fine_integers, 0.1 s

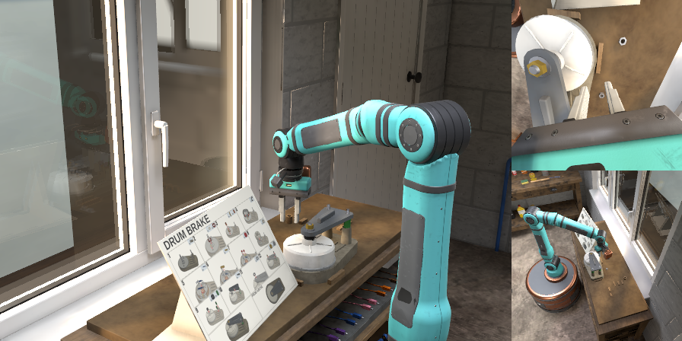R 536 -225 859, -1 0 -100, 94 33 -1, 30. Base. Camera -388 1252 1564, 55 -78 -31, -82 -58 1
53582,-22495,85859,-18185,-25564,51,3006,0,0,0

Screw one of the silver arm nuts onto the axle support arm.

55546,-21586,83634,-12616,-28773,-50,3006,-2,-2,1
